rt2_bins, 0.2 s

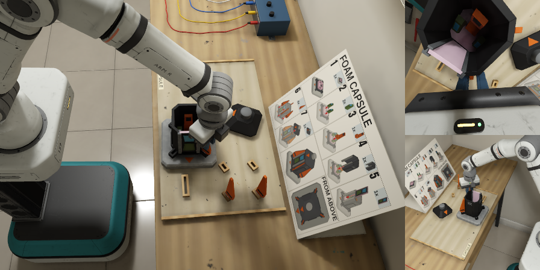R 592 -71 115, -1 0 -100, 69 72 0, 14. Base. Camera 531 -489 911, 5 48 -87, 100 -3 4

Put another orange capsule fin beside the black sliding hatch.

0 128 128 150 128 128 128 223 128 128 128
